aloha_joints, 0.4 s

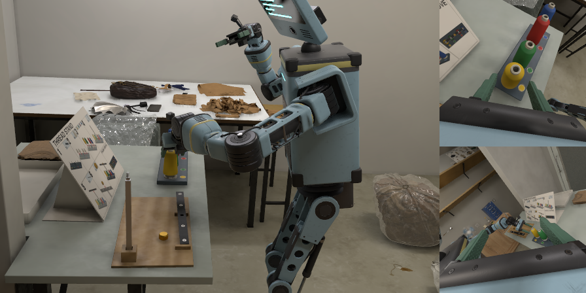R joints 34 59 31 125 -58 73 13, 324 -305 510, 48 87 -13, 77 -49 -41, 110. L joints 73 45 -74 103 -99 49 -13, 498 99 131, 28 -62 -73, -91 -42 1, 64. Torso joints 512. Base. Camera 268 1682 724, 3 -94 -33, -100 -5 5
[1.266, 0.779, -1.297, 1.798, -1.733, 0.855, -0.228, 0.59, 0.592, 1.028, 0.538, 2.181, -1.019, 1.275, 0.234, 1.00, 0.512, 0.000, 0.000, 0.000]

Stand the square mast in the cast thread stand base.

[1.247, 0.950, -1.250, 1.905, -1.771, 0.837, -0.106, 0.59, 0.593, 1.028, 0.538, 2.181, -1.019, 1.275, 0.235, 1.00, 0.512, 0.000, 0.000, 0.000]
